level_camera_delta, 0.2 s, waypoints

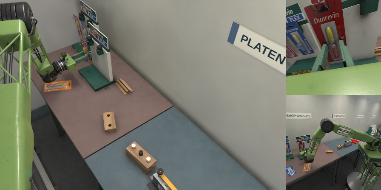R -325 870 1176, 79 -7 60, 60 -1 -80, 33. Base. Camera 1844, 1 72 70, 100 -1 0

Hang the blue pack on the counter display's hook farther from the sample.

R480503492501498503500 B500500500
